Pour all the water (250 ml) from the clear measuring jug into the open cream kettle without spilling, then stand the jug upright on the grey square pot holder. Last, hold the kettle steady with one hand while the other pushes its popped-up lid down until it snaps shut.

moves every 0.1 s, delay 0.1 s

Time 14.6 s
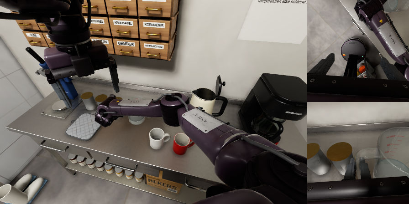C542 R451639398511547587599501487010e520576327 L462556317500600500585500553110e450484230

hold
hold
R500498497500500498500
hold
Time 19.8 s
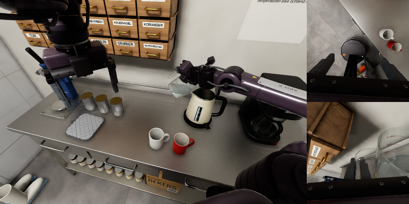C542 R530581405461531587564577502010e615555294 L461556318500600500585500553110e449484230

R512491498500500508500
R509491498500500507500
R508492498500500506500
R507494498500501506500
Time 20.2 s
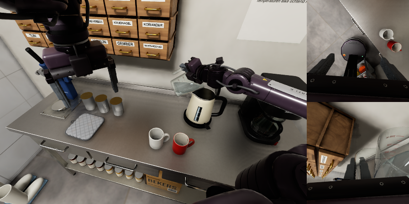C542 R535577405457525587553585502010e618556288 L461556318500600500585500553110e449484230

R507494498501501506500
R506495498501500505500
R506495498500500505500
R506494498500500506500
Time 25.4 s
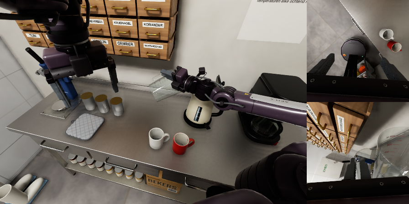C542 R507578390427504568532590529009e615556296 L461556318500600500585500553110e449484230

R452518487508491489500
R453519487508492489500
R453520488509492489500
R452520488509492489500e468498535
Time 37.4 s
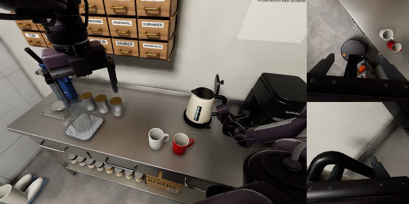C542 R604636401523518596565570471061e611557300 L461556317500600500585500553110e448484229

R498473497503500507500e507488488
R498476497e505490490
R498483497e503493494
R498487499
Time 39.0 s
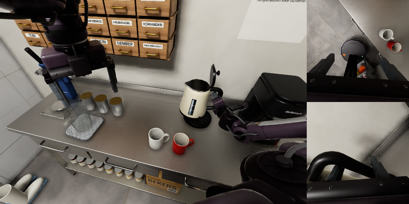C542 R589621399516518597564573476061e614551294 L461556317500600500585500553110e448484229

R451481490503493507500 L512501510505490495500
R451482490502493507500 L517502516507486493460
R450482490502493507500 L522502520508481492460
R451484490502493507500 L525501523510478490460
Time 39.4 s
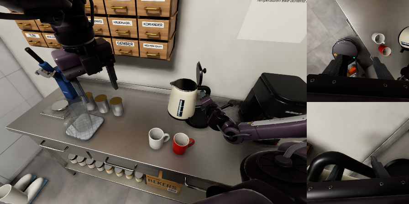C542 R569616395506517598566573483061e614551296 L466557323506600507576491564066e444485232

R450485490502493507500 L526501523511478489460
R450486490502493506500 L525500522511477489463
R450486490502493506500 L525499521510477488500
R450488490501492507500 L524498520510478487500
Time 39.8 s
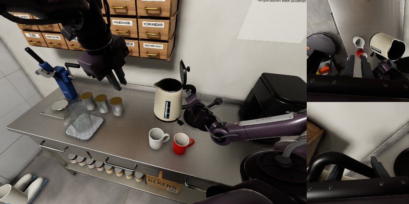C542 R548611392495516599568573491061e611555301 L478558335515595526547470583008e438489238

R449490491500492507500 L523499519510479486500
R449491491500493506500e483509521 L523499519510479485500
R449493491500493505500e480511523 L522499520509480484500
R450494492500493505500 L520500520509480484500
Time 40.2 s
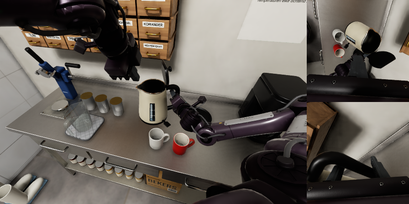C542 R526609389484517597569573499061e605561309 L488558345522586545510452587000e434493243

R455498491500494506500 L519501520508481483500
R461497491500495506500 L517500519508482482500
R468498492499496505500 L513500516507484483500
R474497493499496505500 L510501512506487486500
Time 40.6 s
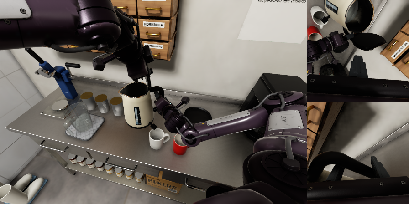C542 R507610386476516596570572506061e595567318 L497558355527573562472444578000e432499250

R481497493499497506500 L507501508504491490500
R487496494499498506500 L505500504503494493500
R494496495
hold
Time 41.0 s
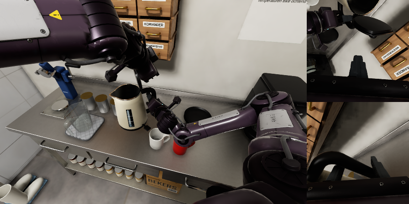C542 R499610385472516595570571509061e590569321 L500559361528564571451446568000e431503254

R499496495498500507500 L499498497
hold
R499495496498500507500
R500495496498500507500
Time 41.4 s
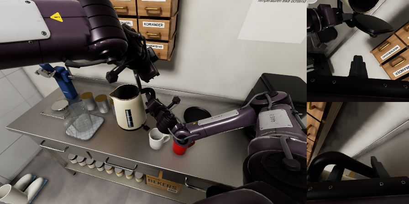C542 R498610385471517594569572509061e590570321 L500559361528564572451446568000e431504254

hold
R499496496498500506500
hold
hold
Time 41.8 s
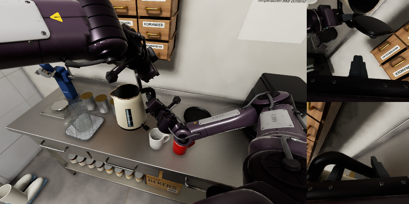C542 R498611385471518594569572508061e591569321 L500559361528564572451446568000e431504254

hold
hold
R499495495 L500498496
R499495494 L500498494
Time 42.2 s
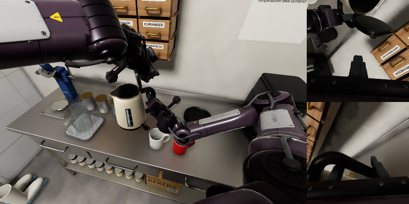C542 R498610385471518594569572508061e591569321 L500559361528564571451446568000e431504254

R499495494
hold
hold
hold
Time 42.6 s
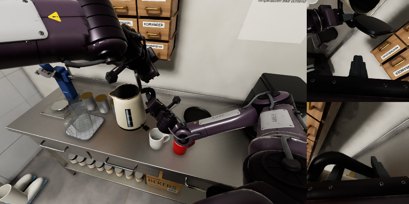C542 R498610385471518594569572508061e591569321 L500559360528564572451446568000e431503253

L499501499
L498504501
L497509505
L496513509
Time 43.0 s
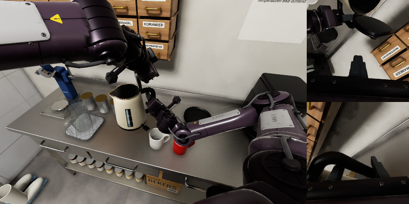C542 R498610385471518594569572508061e591569321 L499560361528564571451446568000e431504254

L494516510
L490514508
L486511502
L481506497
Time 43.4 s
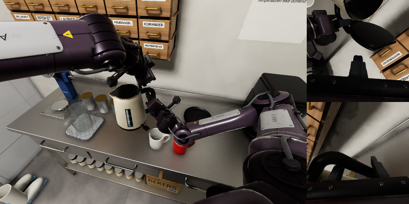C542 R498610385471518594569572508061e591569320 L497567366528564571451446568000e430508257

L477503492
R498495495 L476502490
L476503490
R499495496499500507500 L476505491
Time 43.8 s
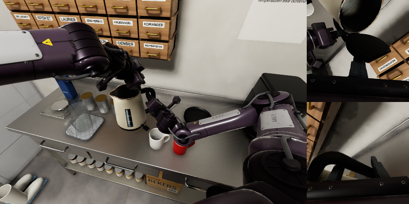C542 R498610385471518594569572508061e591569321 L488570365528564572451446568000e423509255

L478508491
L479511491
L481514492
L483516492
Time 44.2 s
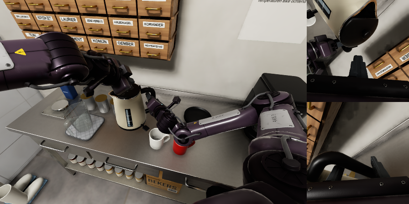C542 R498610385471518594568573508061e591569321 L478574362528564572451446568000e416510251

L487517493
L491516494
R500496496 L494512496
L497509496
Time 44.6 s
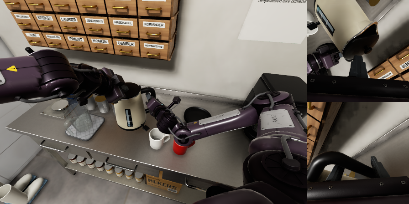C542 R498610385471518594568573508061e591569321 L472581360528564572451446568000e411514250

L498506497
hold
L499495496
L498487494e502494497
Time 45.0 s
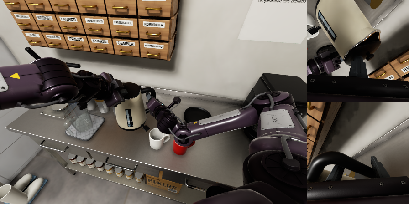C542 R498610385471518594568573508061e591569320 L471585360528564571451446568000e410515251

L497478491
L496471487
L494465482
L493461479
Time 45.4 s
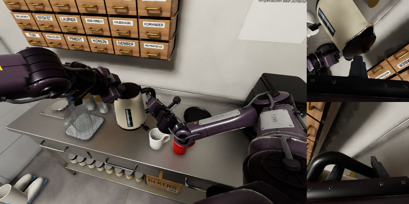C542 R498610385471517594568573508061e591569320 L470577357528564572451446568000e409511246

L493464479
L493471481
L495479485
L496487489
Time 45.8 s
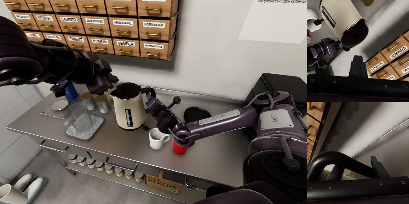C542 R498610385471517594568573508061e591569321 L467562350528564572451446568000e407505237

L499494493
hold
hold
hold
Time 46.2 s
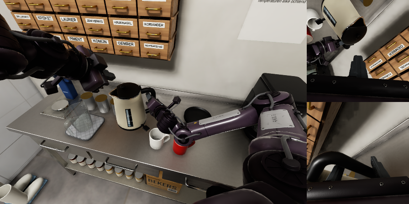C542 R498610385471517594568573508061e591569321 L466559348528564571451446568000e406504234

R504494497498501506500
R510494498498502507500
R520494499499504507500
R527495500498505507500 L500498497
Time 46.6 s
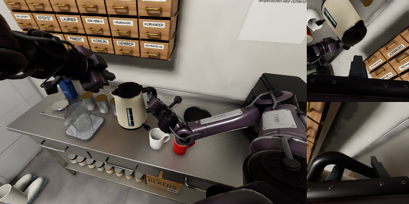C542 R501610386472518594568573506061e593568320 L466559348528564571451446568000e406504234

R536495503498506507500
R543494504499507508500
R548496504499508507500
R548497504498508507500
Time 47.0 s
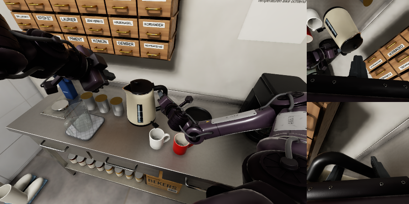C542 R516610389480518596567574500061e601564313 L466559348528564571451446568000e406504234

R548498504499507507500
R548500504499507507500
R549503504499507506500
R548504504500507506500
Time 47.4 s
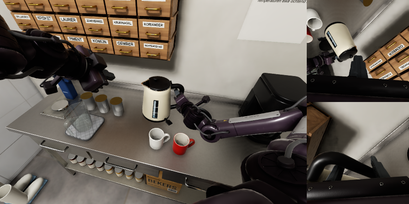C542 R538611392491520598565575491061e609557304 L466559348528564571451446568000e405504234

R549506504500507506500
R548507503501507506500
R548508502501506505500
R547509502501506505500e502501495
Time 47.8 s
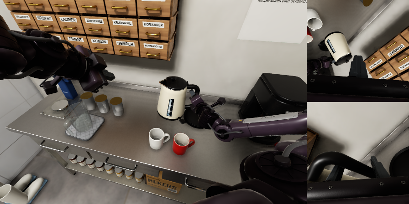C542 R562617396501520598564575484061e613552297 L466559348528564571451446568000e405504234

R547509502501507505500e501503498 Le504498503
R550513503502507506500e499506501 Le504503502
R551518499500507503500e499507501 Le502506503
R545508502501507504500e498505504
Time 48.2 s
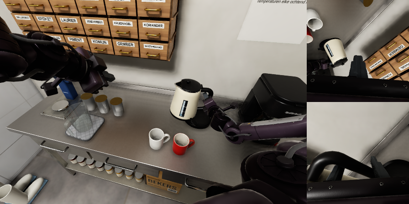C542 R583624399511519597565573478061e614552296 L465559348528564572451446568000e405504233

R539511499501506506500e496507507 Le502500504
R535514499501506505500e495510510
R528518496499505504500e495513510 Le504504502
R520508501502504506500e494512512
